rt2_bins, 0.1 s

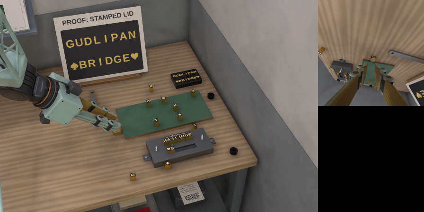R 706 337 65, 58 -36 -73, 52 85 0, 26. Base. Camera 30 -366 1077, 57 43 -70, 59 -81 -1

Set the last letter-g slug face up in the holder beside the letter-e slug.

0 128 129 125 128 128 128 218 128 128 128
